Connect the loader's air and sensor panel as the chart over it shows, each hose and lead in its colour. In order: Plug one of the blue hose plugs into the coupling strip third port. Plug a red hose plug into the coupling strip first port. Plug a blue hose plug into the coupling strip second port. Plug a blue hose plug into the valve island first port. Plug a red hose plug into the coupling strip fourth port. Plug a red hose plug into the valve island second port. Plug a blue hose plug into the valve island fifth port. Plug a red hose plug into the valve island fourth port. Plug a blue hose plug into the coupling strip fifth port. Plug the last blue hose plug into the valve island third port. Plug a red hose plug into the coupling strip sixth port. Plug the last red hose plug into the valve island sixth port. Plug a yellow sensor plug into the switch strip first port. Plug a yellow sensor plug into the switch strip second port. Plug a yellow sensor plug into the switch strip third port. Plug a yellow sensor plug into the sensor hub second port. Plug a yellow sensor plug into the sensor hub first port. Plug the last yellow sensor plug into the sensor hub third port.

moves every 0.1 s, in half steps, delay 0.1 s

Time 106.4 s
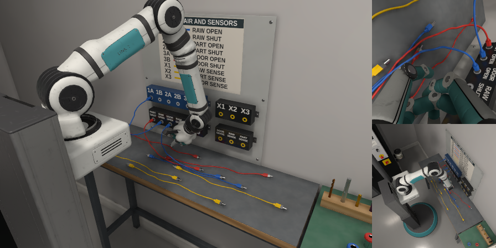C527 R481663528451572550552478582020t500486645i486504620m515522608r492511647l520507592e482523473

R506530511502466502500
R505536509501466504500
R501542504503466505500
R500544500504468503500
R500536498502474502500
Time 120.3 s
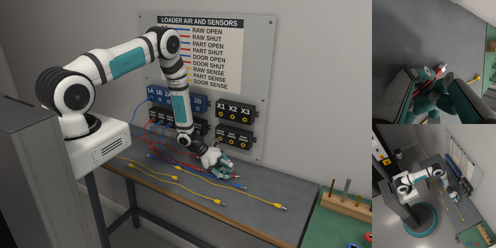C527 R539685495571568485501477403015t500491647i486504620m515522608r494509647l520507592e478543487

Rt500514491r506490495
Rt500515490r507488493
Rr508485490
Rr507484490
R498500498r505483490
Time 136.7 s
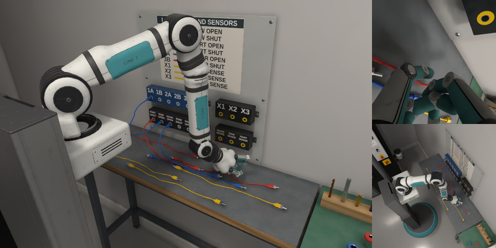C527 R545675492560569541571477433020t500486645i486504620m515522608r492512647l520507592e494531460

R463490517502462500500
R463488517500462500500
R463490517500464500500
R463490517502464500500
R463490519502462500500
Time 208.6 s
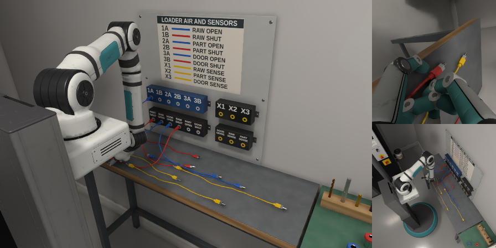C527 R406684532442568545537473589030t500472644i486504620m515522608r492511647l520507592e443540505

R503488496t500497500
R505488497
R505492497502500500500
Rr499500499
hold
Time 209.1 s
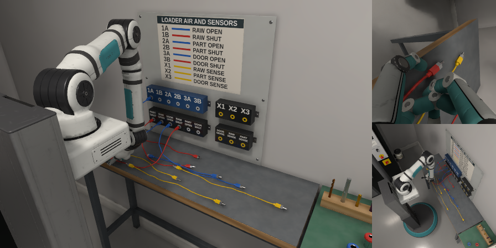C527 R406683531442568545537472589032t500468644i486504620m515522608r492511647l520507592e443538505

hold
Rt500487499
Rt500498499
Rt500527491
Rt500528492
Rt500522491
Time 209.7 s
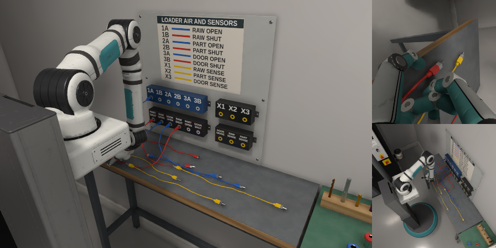C527 R406683531442568545537472589021t500485638i486504620m515522608r492511646l520507592e443538505

Rt500508496
Rt500504498
hold
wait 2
Rt500499502
hold
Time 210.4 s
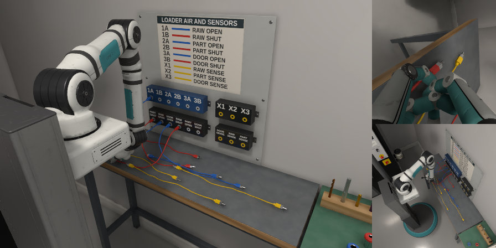C527 R406683531442568545537472589018t500490640i486504620m515522608r492511646l520507592e443538505

Rt500499502
Rt500500502
Rt500500501
Rt500500501
Rt500499501
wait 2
Rt500500501
Rt500500501
hold
Rt500499501
hold
Rt500499501
hold
Rt500499501
Rt500499501
Rt500499501
Rt500499501
Rt500499502
Rt500499502
Rt500498502
R498502498t500498502
R496510497500502500500
R494512499
R492508501
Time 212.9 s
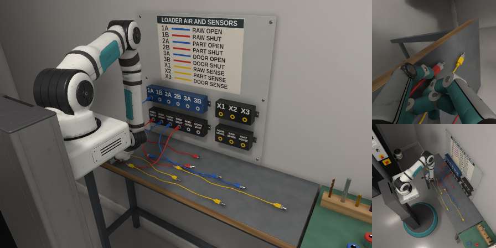C527 R406684532443568546538472588020t500486645i486504620m515522608r492511646l520507592e442540505

R494504501
hold
Rt500501499
Rt500503496r500500501
Rt500502498
Rt500509499r505494499
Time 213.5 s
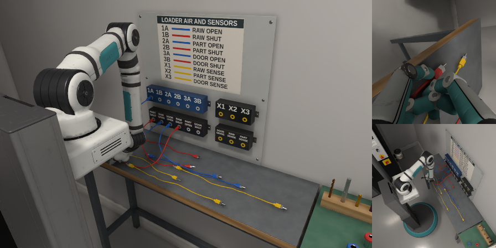C527 R405685532443568546538472588019t500488643i486504620m515522608r492511647l520507592e441541506

Rt500510498
Rt500510496r505493499
Rt500512492r504492498
Rr504489496
R500498498r505485492
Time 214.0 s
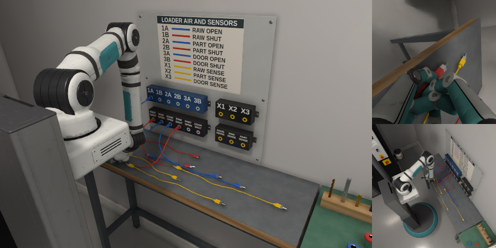C527 R405685532443568546538472588013t500495642i486504620m515522608r495512650l520507592e441541506

Rt500508494
Rt500507494
Rt500507495
hold
hold
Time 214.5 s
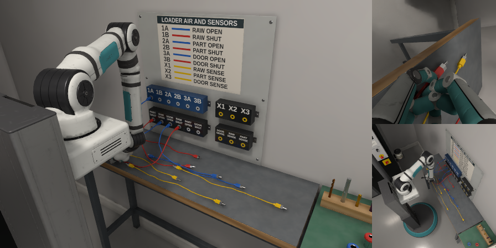C527 R405685532443568546538472588013t500495643i486504620m515522608r495511649l520507592e441541506

Rt500486503r492504501
Rr490503501
Rt500486503r489502501
Rt500497499r490503500
Rt500506496r490503500
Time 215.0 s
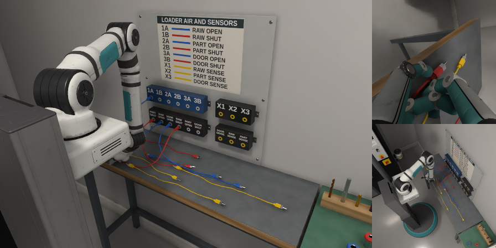C527 R404685532443568546538472588025t500481645i486504620m515522608r491511647l520507592e441541506

Rt500510494r491504500
Rt500505498r493505500
Rt500501501r495505501
Rt500498503r498504502
Rt500498503r502501502
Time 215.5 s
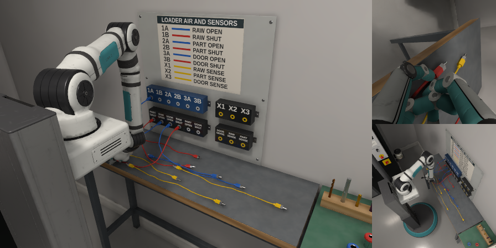C527 R405685532443568546538472588023t500488643i486504620m515522608r488515645l520507592e441541506

Rr507495500
Rt500499502r507495500
Rt500499501r505495499
R500492498t500499501r499499500
R501488496t500500499r497501500
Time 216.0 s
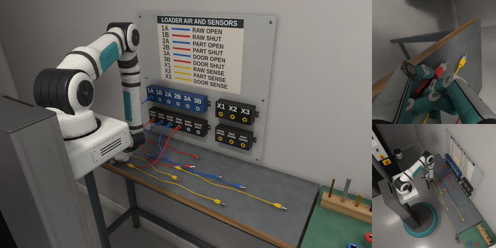C527 R405685532443568546538472588020t500486645i486504620m515522608r494511646l520507592e441540506

R505486493t500500499
R509484491t500501500r498502500
hold
R503494496
hold
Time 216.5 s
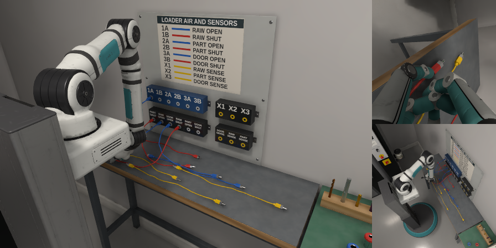C527 R406682531443568546538472588022t500486645i486504620m515522608r491513646l520507592e443538505

hold
Rt500496500r498502500
hold
hold
hold
Rt500499500
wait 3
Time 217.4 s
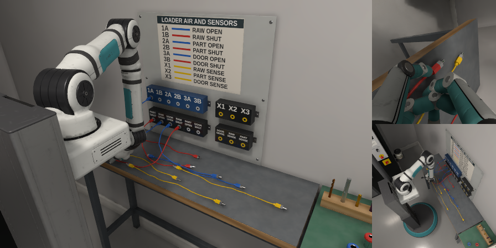C527 R406682531443568546538472588026t500482645i486504620m515522608r489515646l520507592e443538505

hold
Rt500504500r503496500
hold
Rr502497500
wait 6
R496504501498498502500
R493508505495494503500
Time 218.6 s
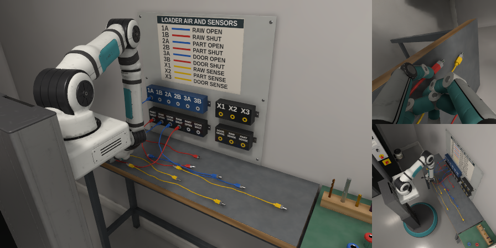C527 R406682531442568545538473589021t500486645i486504620m515522608r492512646l520507592e442538505

R493510505
R493510505
R494506501
R496502499500500500500
hold
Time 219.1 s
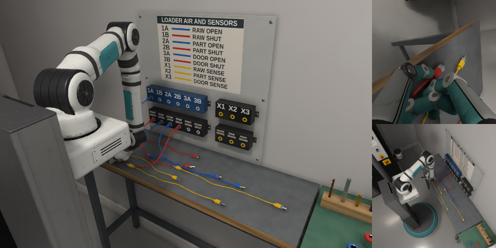C527 R403685533440568542536475590021t500486645i486504620m515522608r492512646l520507592e441540506

R500498498
hold
hold
R500498498t500508500r505493499
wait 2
Rt500509497r505493497
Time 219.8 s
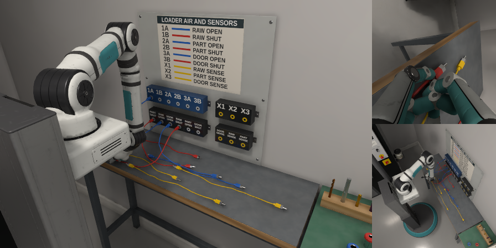C527 R403685533440568542536475590015t500491646i486504620m515522608r494509647l520507592e441540506

Rt500514491r506489494
Rt500515490r507487492
Rt500512492r507484490
Rt500511492r506483490
Rt500509493r505483490
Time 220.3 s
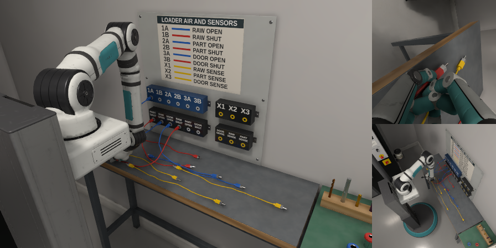C527 R403685533440568542536475590014t500494646i486504620m515522608r495510648l520507592e441540506

hold
hold
R503490496
R505478495
R509460491498504500500
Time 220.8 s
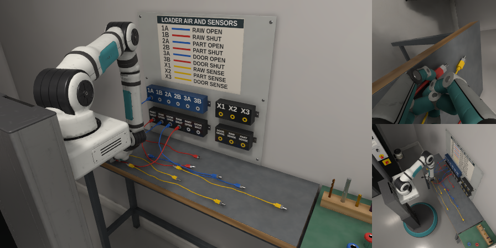C527 R404684533440568542536475590014t500491646i486504620m515522608r494508647l520507592e441538505

R514444488496508497500
R519432483495516495500
R525426479493522495500
R536432477493526495500
R546442476491530495500
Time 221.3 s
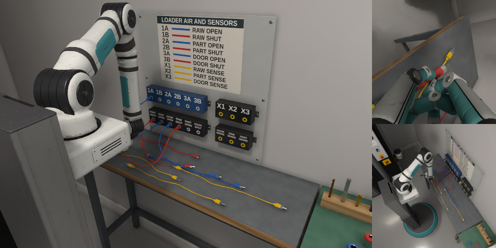C527 R411666529451573548550478584014t500492646i486504620m515522608r494508647l520507592e441518497

R556456476491532495500
R562464475491534493500
R566468475491536493500
R564468477491536495500
R564470479489536494500
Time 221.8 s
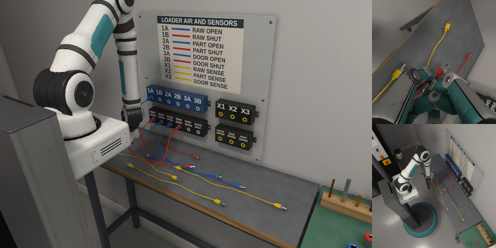C527 R427656523470579553571481568014t500492646i486504620m515522608r494508647l520507592e445504486

R561468483491536495500
R549464497494536497500
R539460512496536499500
R526456528500536498500
R517454537502538498500
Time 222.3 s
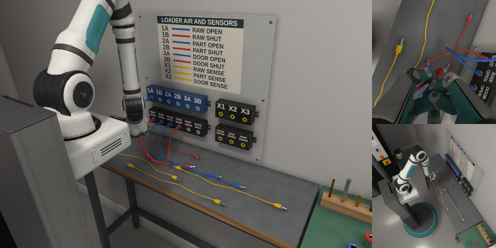C527 R441647523491583555590483540014t500492646i486504620m515522608r494508647l520507592e441493477

R514452541504538499500
R516452543504538499500
R516454543504538499500
R514454544504536499500
R510460544504534499500
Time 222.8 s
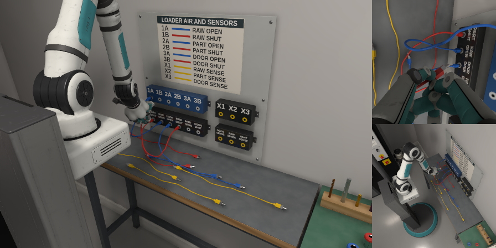C527 R446634536512581557598482505014t500491646i486504620m515522608r494508647l520507592e430486470

R505466545504532499500
R501470547504530499500
R501472549505530497500
R501476549505530497500
R505484551504526499500
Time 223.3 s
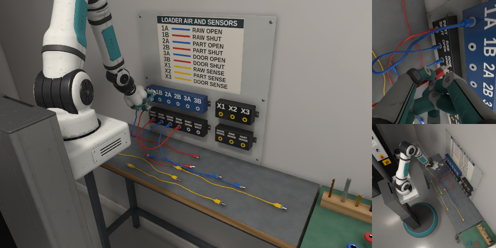C527 R447625551532578553594481473014t500492646i486504620m515522608r494508647l520507592e423486471

R511492552504522499500
R519502547502514498500
R524510540500506500500
R520512527
R514508514
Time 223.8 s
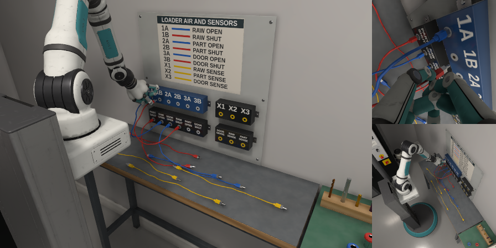C527 R451626564538578550591480462014t500492646i486504620m515522608r494508647l520507592e424491479

R505502505
hold
hold
hold
R508496499500492500500
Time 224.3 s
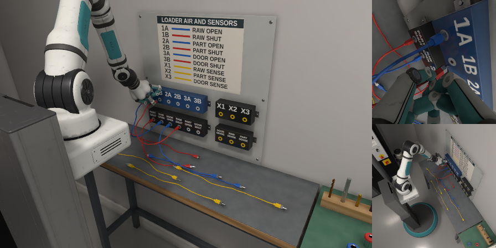C527 R452627565538578550591480462014t500492646i486504620m515522608r494508647l520507592e424492480

R512496504498486502500
R510496503498490502500
R506496503
R502498500500498500500
R502498500
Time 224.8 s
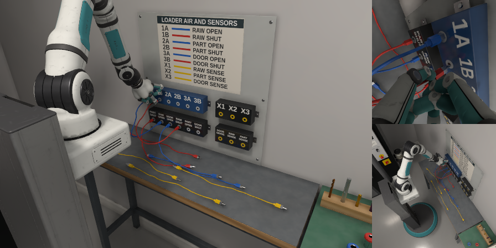C527 R454627567534579552593481469014t500491646i486504620m515522608r494507647l520507592e426492479

R504498501
R504498501
hold
hold
R509496505
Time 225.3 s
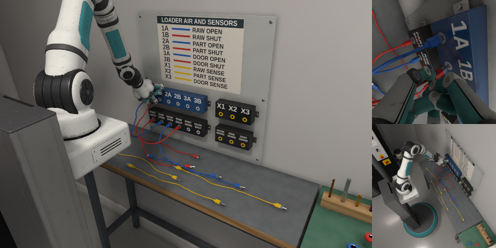C527 R454627567533579552593481470014t500492646i486504620m515522608r494507647l520507592e426492480

R516496514
R517496521
R517498521t500508495r506497496
R517498519t500509494r510496494
R517498519t500512492r514496493
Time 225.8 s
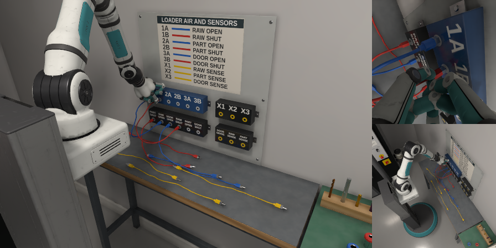C527 R455627570533579552594481470015t500490646i486504620m515522608r492506647l520507592e427493481

Rt500514491r518495491
R512498512t500517489r518495491
R507496505t500519487
R502496498
R503496496
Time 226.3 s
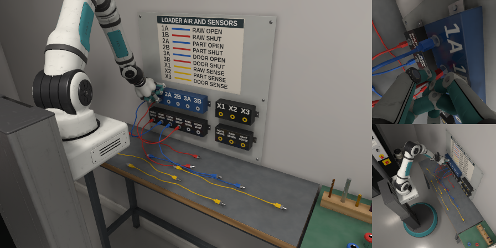C527 R456627570533579552593481470014t500493645i486504620m515522608r494509647l520507592e427493481

hold
hold
Rt500492502r498502500
Rt500486503r495504500
Rt500486503r493505500
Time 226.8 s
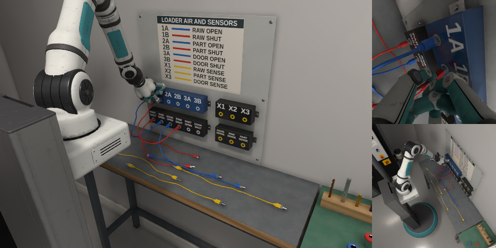C527 R456627570533579552593481470016t500491645i486504620m515522608r495511647l520507592e427493481

Rt500486502r496503501
Rt500499499r500499500
Rt500507496
Rt500511495
Rt500508495r501499500
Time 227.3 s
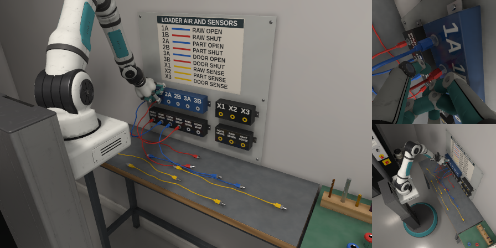C527 R456627570533579552593480470024t500483645i486504620m515522608r491513647l520507592e427493481

Rt500506496
hold
hold
R499490494
R498482486
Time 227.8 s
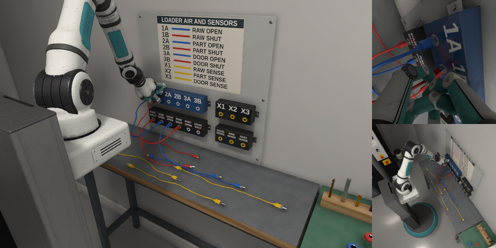C527 R456627570533579552593480470018t500490640i486504620m515522608r492512647l520507592e427493480

R504478470502506500500
R514482458502512500500
R535496442500520500500t500499501
R553512431500528500500
R561524426500532498500t500499501
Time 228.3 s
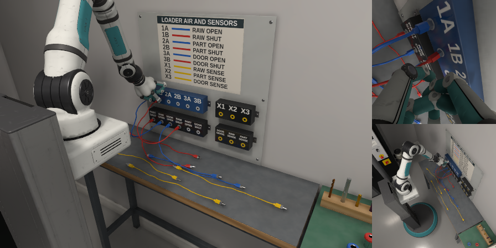C527 R463624557541578547588481456018t500490641i486504620m515522608r492512647l520507592e428489475

R564528424500534498500t500499501
R565534427502534498500t500499501
R565540429503534496500t500499502
R562544432501534496500t500498502
R562546434501536496500t500498502
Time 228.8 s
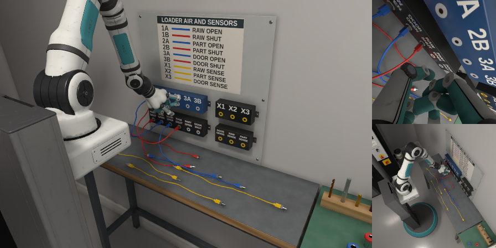C527 R481635538555577533569480430020t500488643i486504620m515522608r492512647l520507592e436493479

R564548435503536494500
R564548435503534494500t500499501
R564548435501534496500
R562550434501534496500
R564548435501534496500
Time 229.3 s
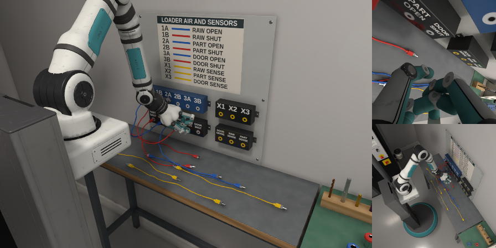C527 R498647522565574515544479413021t500486645i486504620m515522608r492512647l520507592e447504486

R564548435501534496500
R564548437501534496500
R564548437499536494500
R562548436499534496500
R560548436499532496500
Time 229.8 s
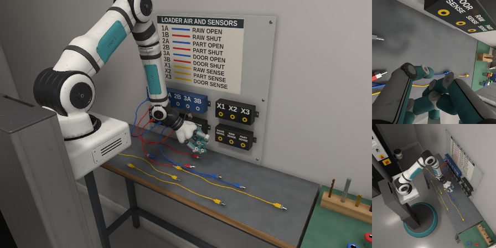C527 R518663502569571491509478403021t500486645i486504620m515522608r492512647l520507592e462519488

R558546436499530496500
R554544437499528496500
R549540441501526496500
R544538448501524496500
R532528460498518498500
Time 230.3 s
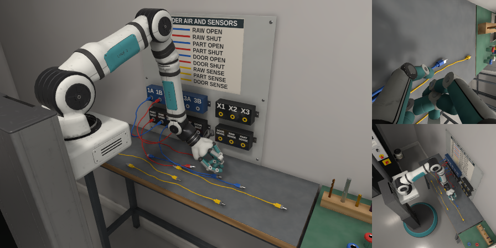C527 R531674487567569473485478404021t500486645i486504620m515522608r492512647l520507592e475533485

R520516475498510498500
R508506487
hold
R500498500500500500500
hold
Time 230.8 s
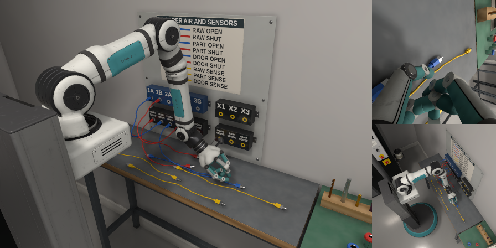C527 R535678482566568468478477405021t500486645i486504620m515522608r492512647l520507592e477536485

hold
R498498498
hold
hold
R498498498
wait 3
R508506497500504500500
